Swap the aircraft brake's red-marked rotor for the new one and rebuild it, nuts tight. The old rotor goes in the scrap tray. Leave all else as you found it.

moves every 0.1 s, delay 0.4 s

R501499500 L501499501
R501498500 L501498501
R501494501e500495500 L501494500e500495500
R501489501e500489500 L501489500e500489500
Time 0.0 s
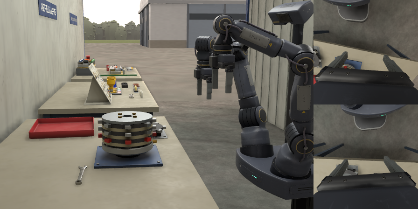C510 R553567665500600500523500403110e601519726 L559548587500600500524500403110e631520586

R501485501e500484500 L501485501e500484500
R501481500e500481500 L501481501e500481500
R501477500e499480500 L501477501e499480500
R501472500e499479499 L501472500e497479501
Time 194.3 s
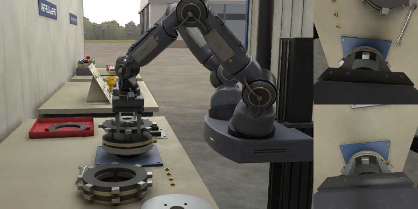C510 R470587631501600491600499510062e521478670 L475587581500600509401501490063e529479545

L500503511
hold
hold
R502499494 L501500506
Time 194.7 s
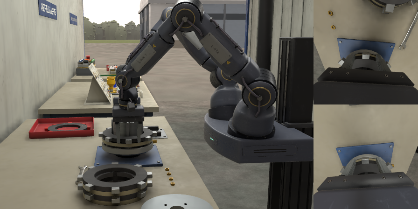C510 R470595631501600491600500510063e516482668 L475595581500600509401501490063e524483546

R501499499 L502500501
R501499503497499500500 L502500497
R501497507 L502498493
R501488506 L502488494
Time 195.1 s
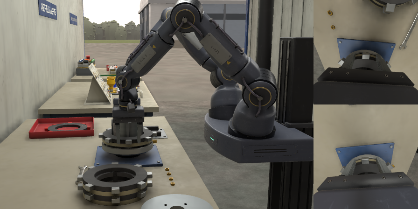C510 R470596631501600490600499510063e516483668 L475595581500600509401501490063e524483546

R501476503 L502476497
R501463500 L501462499
R501454497 L500454497
R500454487 L501454487
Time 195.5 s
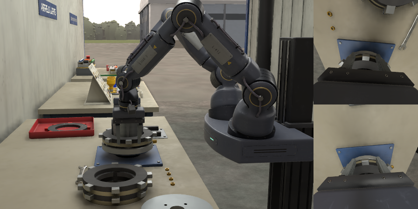C510 R470595633502599488599500511062e516483671 L475595579499599512401500490062e525483543

R500462475500500500471 L501462475500500500471
R499475461 L499476461
R499489452 L499490452
R499498448 L499497448
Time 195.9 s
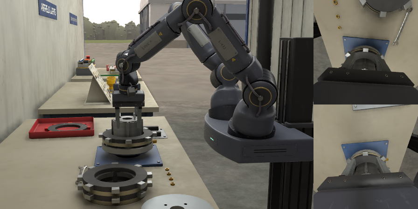C510 R469578633501599487599500510062e524477673 L475578578499599512401500490062e532477540

R499500448 L499499448
R499499449 L499499449
R500499449 L499499449
R500500449 L500500450
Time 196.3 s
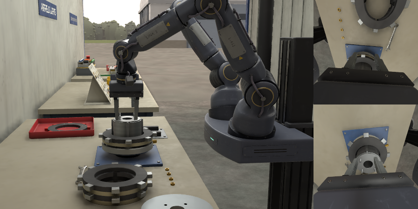C510 R469569615502599487599500510042e524475666 L474569560499599512401500490046e540473532

R499500448 L499500448
R499499449 L499499449
R499499449 L499499449
R499499450 L500499450
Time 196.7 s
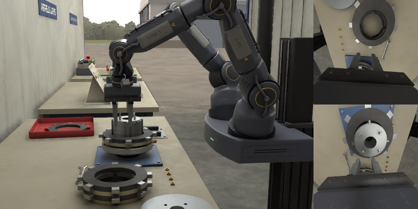C510 R468569592502599488599500510033e518479652 L473569537499599512401500490033e543474524

R499501450 L500501450
R500508456 L499508455
R500517463 L499517462
R499529478 L500528478
